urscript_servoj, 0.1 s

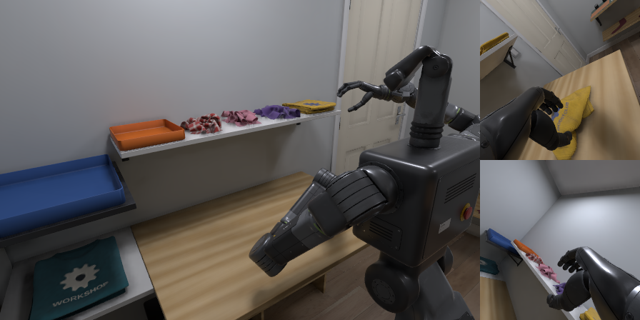R joints 92 86 -63 113 149 -34 -43, 418 -243 1313, 49 65 -59, 32 49 81, 60, tips 15 9 124, 21 84 126, 4 85 126, -13 85 121, -27 86 109. L joints 38 18 -61 131 23 -79 22, 325 -77 941, 21 -16 -96, -52 82 -25, 49, tips 15 -15 124, 21 -79 126, 4 -79 125, -12 -80 122, -28 -82 109. Torso joints 319. Base. Camera -305 694 1493, 81 -47 -35, -52 -85 -5
servoj([1.6135, 1.4950, -1.0962, 1.9797, 2.5993, -0.5899, -0.7483]) # right
rq_move(95) # right
set_thumb([0.015, 0.009, 0.124]) # right
set_index([0.021, 0.084, 0.126]) # right
set_middle([0.004, 0.085, 0.126]) # right
set_ring([-0.013, 0.085, 0.121]) # right
set_little([-0.027, 0.086, 0.109]) # right
servoj([0.6590, 0.3125, -1.0705, 2.2801, 0.4017, -1.3732, 0.3874]) # left
rq_move(124) # left
set_thumb([0.015, -0.015, 0.124]) # left
set_index([0.021, -0.079, 0.126]) # left
set_middle([0.004, -0.079, 0.125]) # left
set_ring([-0.012, -0.080, 0.122]) # left
set_little([-0.028, -0.082, 0.109]) # left
set_torso([0.319])
set_base([0.000, 0.000, 0.0000])

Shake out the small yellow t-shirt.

servoj([1.5632, 1.4880, -1.0783, 1.9231, 2.7483, -0.7111, -1.0128]) # right
rq_move(94) # right
set_thumb([0.015, 0.009, 0.125]) # right
set_middle([0.004, 0.085, 0.125]) # right
set_little([-0.027, 0.087, 0.109]) # right
servoj([0.6246, 0.2285, -1.1120, 2.2109, 0.2886, -1.4448, 0.4705]) # left
set_thumb([0.015, -0.014, 0.124]) # left
set_base([0.000, 0.000, 0.0002])
